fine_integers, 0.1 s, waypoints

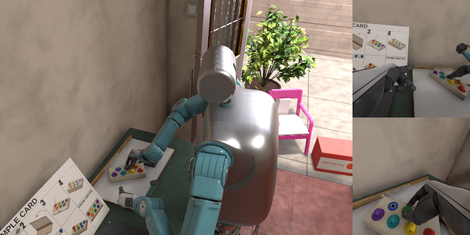R 506 -94 53, 49 25 -84, 46 -89 0, 4, tips 17 32 124, 17 56 125, 7 45 63. L 392 122 104, 17 -68 -71, -97 -24 0, 0, tips 51 -87 90, 16 -57 127, 6 -44 74. Base. Camera -14 894 1117, 22 -79 -58, -96 -28 1
50571,-9429,5290,-28034,-6838,-8366,391,1661,3153,12426,1680,5556,12535,667,4532,6275,39168,12204,10412,19981,-15614,8237,0,5148,-8713,9031,1556,-5696,12654,617,-4373,7433,0,0,0

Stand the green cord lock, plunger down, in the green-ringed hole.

50664,-9497,5230,-28044,-6839,-8347,0,1693,3994,12177,1757,4747,12230,667,4530,6260,39174,12207,10406,19981,-15613,8235,0,3048,-4413,7931,1144,-5338,12488,638,-4368,7512,-34,1,-1
